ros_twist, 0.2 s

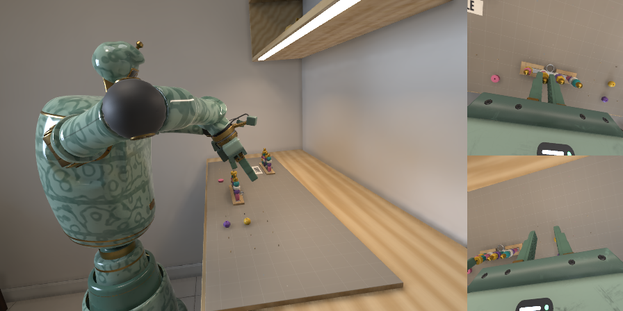R 510 -174 158, 48 2 -88, 5 -100 0, 35. L 467 43 126, 29 1 -96, 5 -100 0, 12. Base. Camera 443 -843 391, 3 97 -25, 100 -5 -8

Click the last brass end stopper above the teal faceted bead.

right_twist: {linear: {x: 0.000, y: 0.000, z: 0.000}, angular: {x: 0.00, y: 0.00, z: 0.00}}
right_gripper: {position: 0.035}
left_twist: {linear: {x: 0.001, y: 0.005, z: -0.036}, angular: {x: 0.00, y: 0.00, z: 0.00}}
left_gripper: {position: 0.000}
cmd_vel: {linear: {x: 0.000, y: 0.000}, angular: {z: 0.00}}
